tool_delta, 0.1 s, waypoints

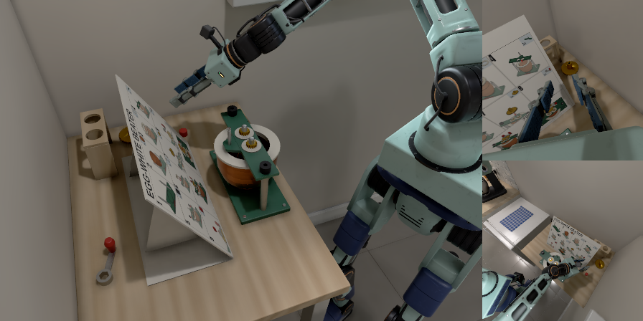R -158 569 850, -76 64 11, 11 -5 99, 44. Base. Camera 758, 0 69 72, 100 0 0

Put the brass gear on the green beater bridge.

R502516515504501498500 B500500500
